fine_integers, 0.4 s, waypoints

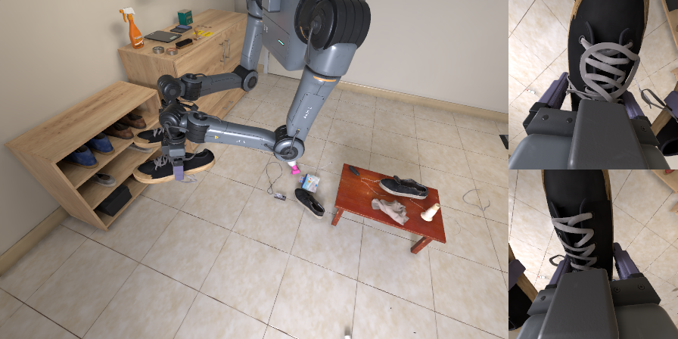R 463 -102 778, 14 0 -99, 0 -100 0, 70. L 463 98 778, 14 0 -99, 0 -100 0, 87. Base. Camera 401 753 1405, -23 -65 -72, -95 30 3
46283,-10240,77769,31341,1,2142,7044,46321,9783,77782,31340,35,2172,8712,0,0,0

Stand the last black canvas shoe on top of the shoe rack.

46362,-10237,77907,31332,140,2220,6100,46380,9753,77878,31311,59,2249,4750,2959,-740,-357
